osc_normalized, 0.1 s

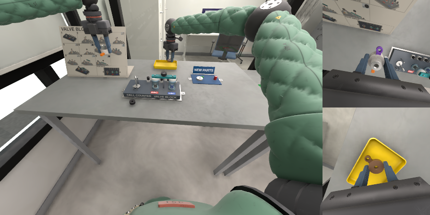R 995 -231 911, 0 0 -100, -86 -51 0, 41. L 795 170 1053, 0 0 -100, -25 -97 0, 41. Camera 146 -14 1227, 71 -13 -69, -17 -99 0

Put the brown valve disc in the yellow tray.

[-0.028, 0.020, -0.023, 0.000, 0.000, 0.000, 0.42, 0.000, 0.000, 0.000, 0.000, 0.000, 0.000, 0.40]
